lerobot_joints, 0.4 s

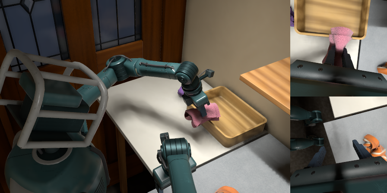R joints 133 40 -107 125 -61 67 -25, 344 -75 957, 12 24 -96, 96 21 17, 80. L joints 99 42 -79 94 78 -94 56, 557 214 952, 38 5 -92, 11 -99 0, 20. Torso joints 244. Base. Camera 107 -611 1731, 21 76 -61, 96 -27 0
{"right_j1.pos": 132.5, "right_j2.pos": 40.0, "right_j3.pos": -106.8, "right_j4.pos": 124.6, "right_j5.pos": -61.0, "right_j6.pos": 67.4, "right_j7.pos": -24.6, "right_grip.pos": 73, "left_j1.pos": 98.6, "left_j2.pos": 42.2, "left_j3.pos": -79.4, "left_j4.pos": 93.8, "left_j5.pos": 78.2, "left_j6.pos": -93.9, "left_j7.pos": 56.3, "left_grip.pos": 18, "t1.pos": 244.5, "forward.pos": 0.0, "left.pos": 0.0, "turn_left.pos": 0.0}

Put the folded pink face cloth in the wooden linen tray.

{"right_j1.pos": 132.5, "right_j2.pos": 40.1, "right_j3.pos": -106.7, "right_j4.pos": 124.5, "right_j5.pos": -60.9, "right_j6.pos": 67.5, "right_j7.pos": -24.7, "right_grip.pos": 73, "left_j1.pos": 98.8, "left_j2.pos": 24.8, "left_j3.pos": -82.2, "left_j4.pos": 58.3, "left_j5.pos": 74.2, "left_j6.pos": -88.5, "left_j7.pos": 45.5, "left_grip.pos": 15, "t1.pos": 243.2, "forward.pos": 0.0, "left.pos": 0.1, "turn_left.pos": 0.0}
